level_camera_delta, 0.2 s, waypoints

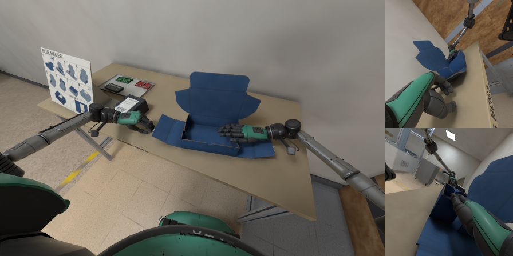R 187 507 310, -49 87 -4, -85 -46 25, 28, tips 49 105 74, 27 144 96, 4 153 102, -17 145 98, -40 124 84. L -225 488 387, 50 86 2, -86 50 -1, 21, tips 16 -30 124, 24 -66 126, 6 -67 126, -10 -40 66, -21 -39 60. Base. Head 10 45. Camera 1311, -1 77 64, 100 2 0

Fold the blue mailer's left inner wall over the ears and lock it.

R501510498497500499501t502498502i500499501m500500500r499500500l499498503 L513501498500502501502t499503501i500500500m500501499r500499500l501500500 B500500500 E498499
